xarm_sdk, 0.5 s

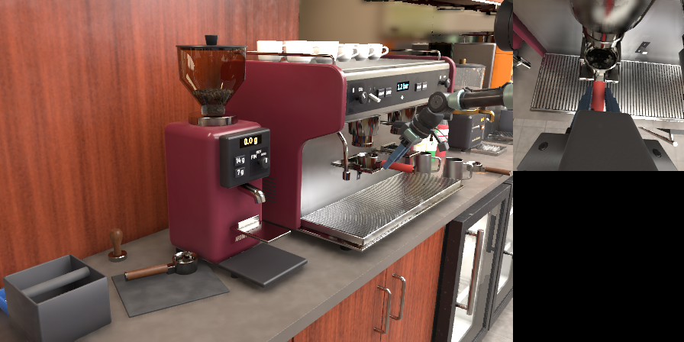R 470 -351 219, 58 0 -82, 0 -100 0, 23. Camera -153 941 586, 64 -71 -27, -74 -67 0
arm.set_servo_cartesian([469.9, -350.6, 218.9, 180.0, -35.4, -0.1])
arm.set_gripper_position(240)

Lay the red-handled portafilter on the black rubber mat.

arm.set_servo_cartesian([389.4, -321.7, 220.9, 179.9, -34.9, 4.5])
arm.set_gripper_position(3)
